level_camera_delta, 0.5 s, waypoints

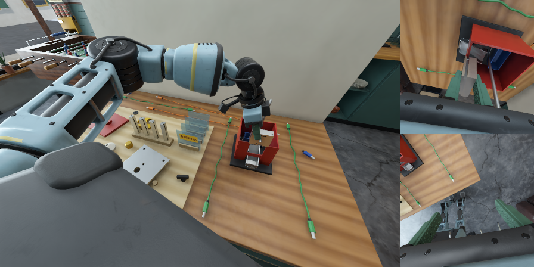R 393 115 18, -1 100 0, 85 1 -53, 110. L 195 352 352, 36 93 -10, 27 0 96, 24. Base. Head 32 45. Camera 520, 0 71 70, 100 0 0

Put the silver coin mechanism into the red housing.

R500500500 L500516500500500500476 B500500500
